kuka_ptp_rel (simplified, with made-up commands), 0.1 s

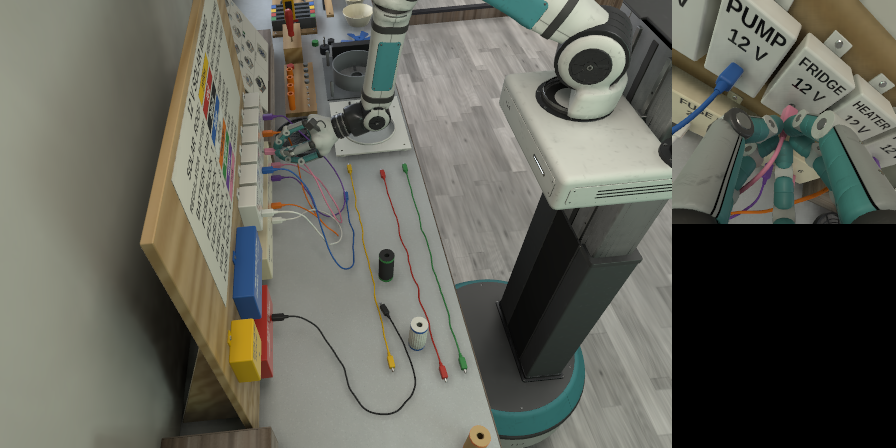R joints 28 58 115 -30 -63 112, 663 -190 243, 94 0 -34, -10 -95 -29, 12, tips 0 -14 146, 12 -4 146, 8 11 146, -8 11 146, -12 -4 146. Torso joints 922. Base. Camera 561 767 1059, -1 -65 -76, -100 8 -5

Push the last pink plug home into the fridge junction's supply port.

PTP_REL {A1 -0.26, A2 0.07, A3 -0.59, A4 0.14, A5 0.48, A6 0.25}
GRIP(11.2)
SET_thumb({thumb_x 0.0, thumb_y -1.9, thumb_z 0.8})
SET_index({index_x 1.9, index_y -0.4, index_z 1.7})
SET_middle({middle_x 0.8, middle_y 1.2, middle_z 2.3})
SET_ring({ring_x -0.6, ring_y 2.2, ring_z 1.8})
SET_little({little_x -1.8, little_y -0.4, little_z 2.3})
